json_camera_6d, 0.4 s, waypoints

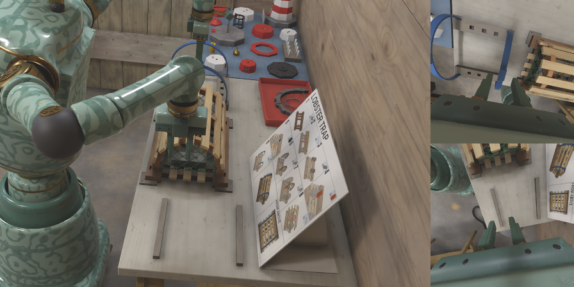R -83 21 1171, -9 78 62, 100 9 3, 29. L -52 -292 1639, -10 79 60, -3 60 -80, 40. Base. Camera 956, 9 -79 -60
{"right": {"position": [-0.083, 0.021, 1.171], "rotation": [0.029, -0.616, 0.787, 0.995, 0.091, 0.034], "gripper": 0.029}, "left": {"position": [-0.052, -0.292, 1.639], "rotation": [0.995, 0.097, 0.034, -0.032, 0.601, -0.799], "gripper": 0.040}, "base": [0.000, 0.000, 0.000]}

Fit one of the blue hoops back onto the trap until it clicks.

{"right": {"position": [-0.084, 0.029, 1.159], "rotation": [0.029, -0.607, 0.794, 0.995, 0.094, 0.035], "gripper": 0.029}, "left": {"position": [-0.052, -0.287, 1.643], "rotation": [0.995, 0.096, 0.033, -0.031, 0.601, -0.799], "gripper": 0.040}, "base": [0.000, 0.000, 0.000]}
